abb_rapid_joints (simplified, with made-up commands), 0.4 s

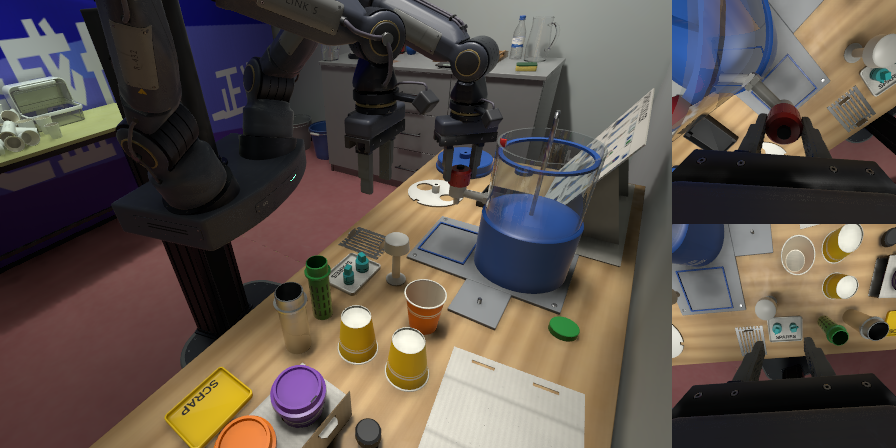R joints 2 30 23 97 -34 66 51, 465 -141 252, 0 0 -100, -26 -97 0, 50. L joints -31 60 -27 63 5 66 130, 590 49 188, 0 0 -100, -90 -44 0, 43. Torso joints 500. Base. Camera 632 -691 543, -35 76 -55, 93 37 -7
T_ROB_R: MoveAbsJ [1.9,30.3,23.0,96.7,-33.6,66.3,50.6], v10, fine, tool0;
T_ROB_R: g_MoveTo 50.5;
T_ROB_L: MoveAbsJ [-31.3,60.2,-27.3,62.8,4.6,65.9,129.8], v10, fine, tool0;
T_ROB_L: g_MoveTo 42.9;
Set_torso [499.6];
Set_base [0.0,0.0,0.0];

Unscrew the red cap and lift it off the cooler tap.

T_ROB_R: MoveAbsJ [1.9,30.3,23.0,96.6,-33.5,66.3,50.5], v10, fine, tool0;
T_ROB_L: MoveAbsJ [-31.4,60.4,-27.6,62.5,4.8,66.1,131.1], v10, fine, tool0;
T_ROB_L: g_MoveTo 52.9;
Set_base [-0.2,0.0,0.0];
